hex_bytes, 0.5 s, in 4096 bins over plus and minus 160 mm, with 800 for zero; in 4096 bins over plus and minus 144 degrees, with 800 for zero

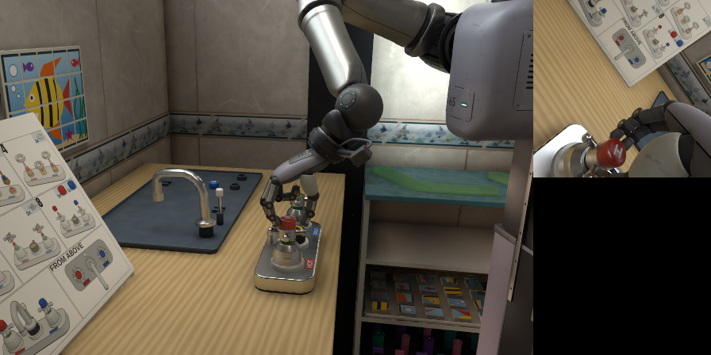R 40 290 728, 0 100 0, -100 0 7, 31, tips 13 19 104, 20 62 105, 5 62 105, -8 34 55. Base. Camera 396, 0 29 96, 100 -1 0

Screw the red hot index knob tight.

7F582080780280178E9EB8047ED80180080580D80D803800800800800800800800
